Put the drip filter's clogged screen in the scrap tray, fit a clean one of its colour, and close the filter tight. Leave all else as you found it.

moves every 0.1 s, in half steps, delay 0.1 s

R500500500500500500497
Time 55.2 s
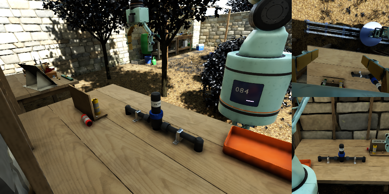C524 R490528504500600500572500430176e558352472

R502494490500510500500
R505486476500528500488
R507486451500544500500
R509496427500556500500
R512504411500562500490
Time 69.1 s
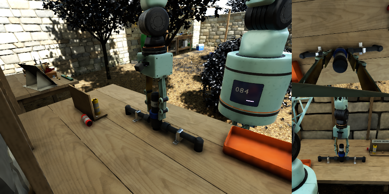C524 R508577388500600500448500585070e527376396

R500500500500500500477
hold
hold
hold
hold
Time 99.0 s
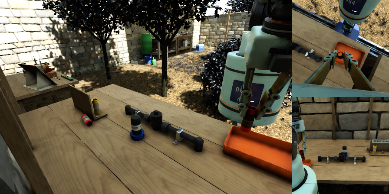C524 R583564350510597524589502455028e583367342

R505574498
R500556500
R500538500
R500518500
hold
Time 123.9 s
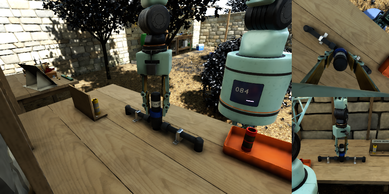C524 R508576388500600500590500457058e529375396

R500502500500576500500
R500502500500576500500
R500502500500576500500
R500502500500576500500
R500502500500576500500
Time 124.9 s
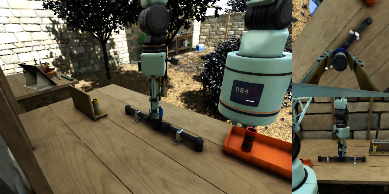C524 R508576388500600500467500406058e529375396

R500502500500576500500
R500502500500576500500
R500502500500576500500
R500502500500576500500
R500502500500576500500
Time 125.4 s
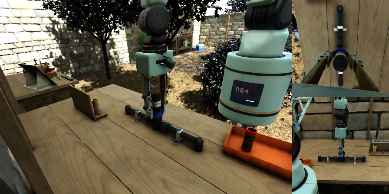C524 R508576388500600500412500452058e528375396

R500502500500576500500
R500502500500576500500
R500502500500576500500
R500502500500576500500
R500502500500576500500
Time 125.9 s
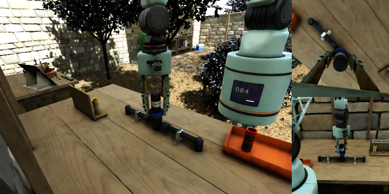C524 R508576388500600500403500523058e528375396

R500502500500576500500
R500502500500576500500
R500502500500576500500
R500502500500570500500
R500502500500542500500
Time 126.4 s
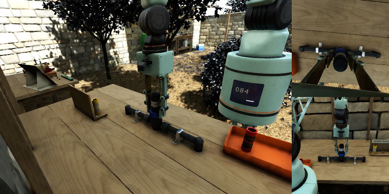C524 R508576388500600500442500582058e528375396

R500502500500514500500
hold
hold
R500502500500500500512
hold
hold
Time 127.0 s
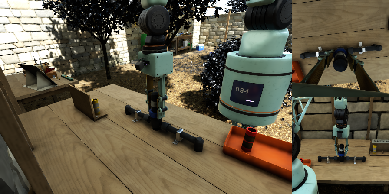C524 R508576388500600500448500586060e528375396

hold
hold
hold
R500500500500494500500
R500500500500464500500
R500500500500434500500
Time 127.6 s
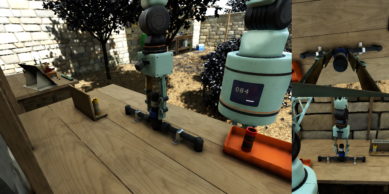C524 R508576388500600500443500582070e528376396

R500500500500422500500
R500500500500420500500
R500500500500418500500
R500500500500420500500
R500500500500420500500
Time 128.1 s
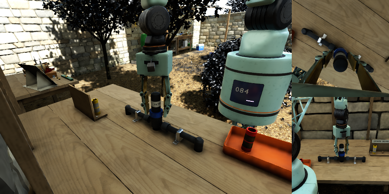C524 R508576388500600500402500521070e528376396

R500500500500420500500
R500500500500420500500
R500500500500420500500
R500500500500420500500
R500500500500420500500
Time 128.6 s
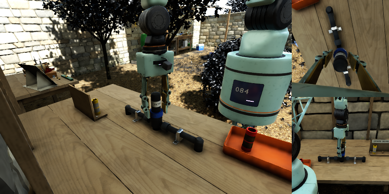C524 R508576388500600500415500447070e528376396

R500500500500420500500
R500500500500420500500
R500500500500420500500
R500500500500420500500
R500500500500420500500
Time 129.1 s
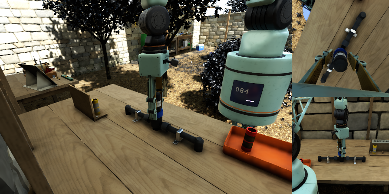C524 R508576388500600500477500403070e528376396

R500500500500420500500
R500500500500420500500
R500500500500420500500
R500500500500420500500
R500500500500420500500
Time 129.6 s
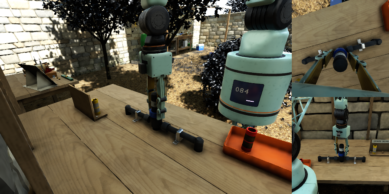C524 R508576388500600500552500414070e528376396

R500500500500420500500
R500500500500420500500
R500498500500420500500
R500498500500420500500
R500500500500420500500
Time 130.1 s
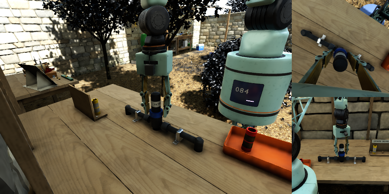C524 R508576388500600500595500467070e528375396

R498502499500420500500
R500500500500420500500
R500500500500420500500
R500500500499422502500
R500500500500420500500
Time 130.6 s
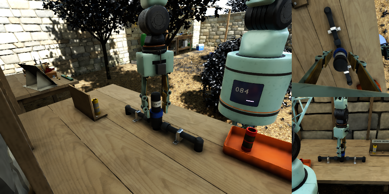C524 R508576388500600500587500550070e528375395

R500498500500420500500
R500500500500420500500
R499500502500420500500
R500500500500420500500
R500500500500420500500
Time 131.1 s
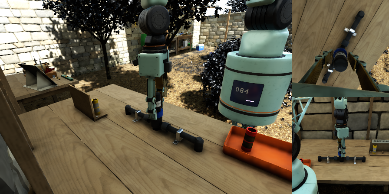C524 R508576388500600500527500596070e528375396

R500500500500430500500
R500500500500462500500
R500500500500490500500
hold
R500500500500500500477
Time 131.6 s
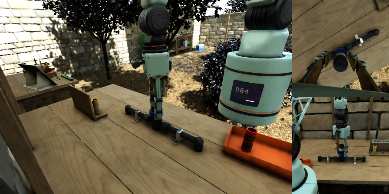C524 R508576388500600500487500599070e528375395

hold
hold
hold
hold
hold
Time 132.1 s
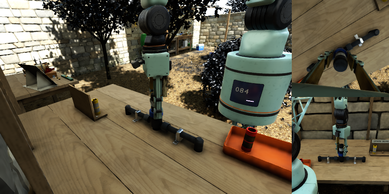C524 R508576388500600500487500599058e528375395

R500500500500510500500
R500500500500540500500
R500500500500566500500
R500502500500576500500
R500502500500576500500
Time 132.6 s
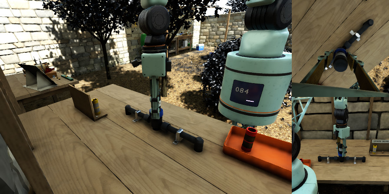C524 R508576388500600500529500596058e528375395

R500502500500576500500
R500502500500576500500
R500502500500576500500
R500502500500574500500
R500502500500576500500
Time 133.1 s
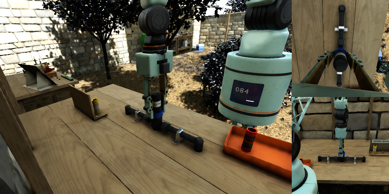C524 R508576388500600500581500558058e528376396

R500502500500576500500
R500502500500576500500
R500502500500576500500
R500502500500576500500
R500502500500576500500
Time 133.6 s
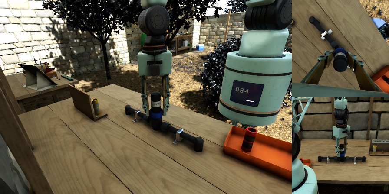C524 R508576388500600500598500481058e528376396

R500502500500576500500
R500502500500576500500
R500502500500576500500
R500502500500576500500
R500502500500574500500
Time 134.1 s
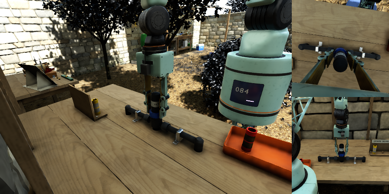C524 R508576388500600500560500420058e528376396

R500502500500574500500
R500502500500576500500
R500502500500578500500
R500502500500576500500
R500502500500574500500
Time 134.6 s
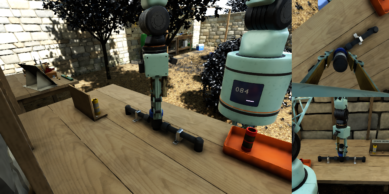C524 R508576388500600500492500400058e528376396

R500502500500576500500
R500502500500576500500
R500502500500576500500
R500502500500576500500
R500502500500576500500
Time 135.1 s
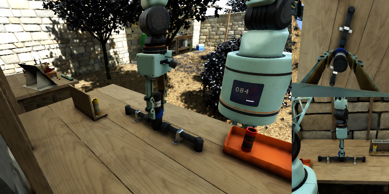C524 R508576388500600500427500431058e528376395

R500502500500576500500
R500502500500576500500
R500502500500574500500
R500502500500576500500
R500502500500576500500
